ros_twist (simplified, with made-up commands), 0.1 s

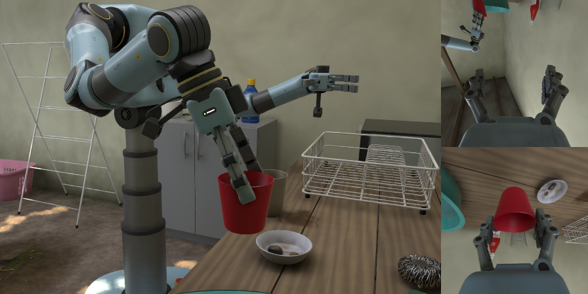R 611 -573 183, 40 13 -91, -31 95 0, 76. L 650 -51 310, 35 -94 0, 94 35 0, 104. Camera 774 -1041 348, -40 89 -21, 91 41 0

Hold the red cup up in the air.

right_twist: {linear: {x: 0.073, y: 0.210, z: 0.070}, angular: {x: 0.02, y: 0.05, z: 0.06}}
right_gripper: {position: 0.075}
left_twist: {linear: {x: 0.045, y: -0.023, z: -0.012}, angular: {x: 0.00, y: 0.00, z: 0.00}}
left_gripper: {position: 0.104}
